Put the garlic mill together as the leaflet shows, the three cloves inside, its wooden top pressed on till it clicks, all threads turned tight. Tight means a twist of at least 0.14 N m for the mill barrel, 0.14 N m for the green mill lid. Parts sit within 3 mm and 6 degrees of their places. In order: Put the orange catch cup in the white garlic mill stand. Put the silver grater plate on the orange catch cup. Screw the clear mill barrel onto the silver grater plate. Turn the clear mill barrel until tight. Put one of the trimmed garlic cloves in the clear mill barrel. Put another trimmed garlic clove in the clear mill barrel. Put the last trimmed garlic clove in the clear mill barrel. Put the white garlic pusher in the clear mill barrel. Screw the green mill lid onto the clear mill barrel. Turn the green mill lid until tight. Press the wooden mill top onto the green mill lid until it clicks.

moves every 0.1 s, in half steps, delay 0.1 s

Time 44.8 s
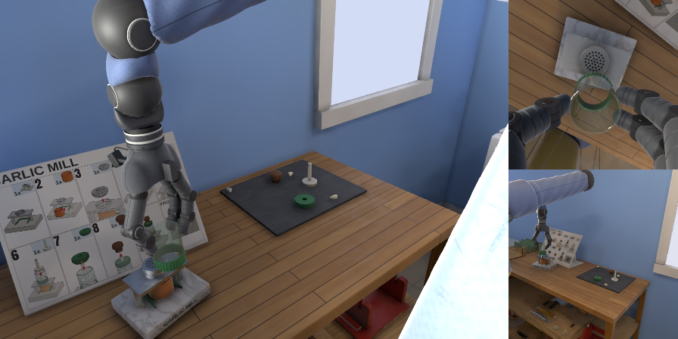C527 R451598379500600500547500588048t500464676i515535678m485535678e542477426

hold
hold
hold
R488500503
R477502508
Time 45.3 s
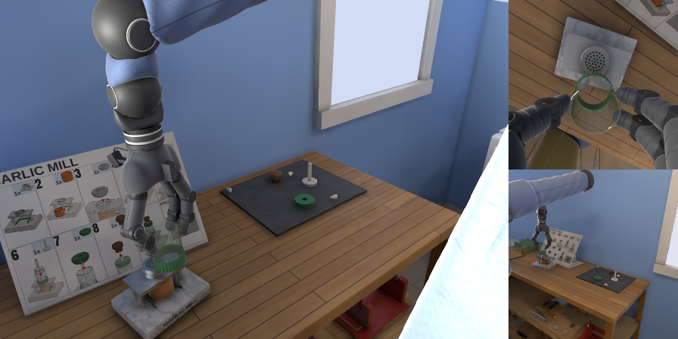C527 R451598380500600500547500589048t500464676i515535678m485535678e542477426

R466506513
R463508516
R468510513
R475512509
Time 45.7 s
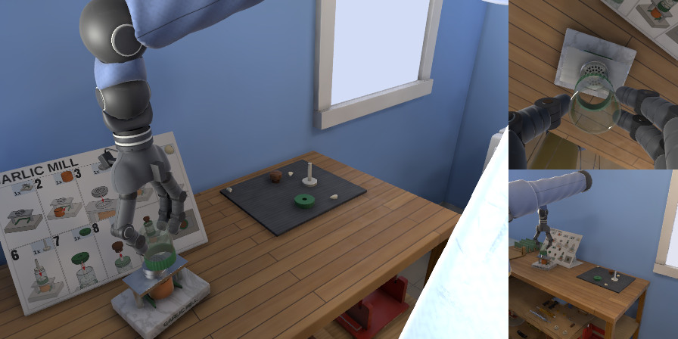C527 R444600383501600500547500588048t500464676i515535678m485535678e538479424

R486516504
R496516501
R502516499
R501514498
